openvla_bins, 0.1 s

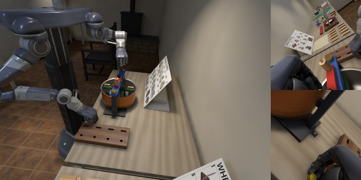R -276 196 875, -6 82 57, 100 1 9, 13, tips 15 29 125, 24 56 126, 6 57 126, -10 40 66, -22 39 59. L -108 -141 927, -3 93 36, -16 -36 92, 0, tips 21 -44 80, 17 -48 124, 7 -43 74, -10 -40 66, -22 -39 60. Base. Camera 696, 7 -82 -57

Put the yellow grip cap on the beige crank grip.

128 125 126 128 128 128 0 128 131 127 128 126 128 128 130 128 128 128 128 128 128 128 128 128 128 128 128 128 0 128 128 128 128 128 128 128 128 128 128 128 128 128 128 128 128 128 128
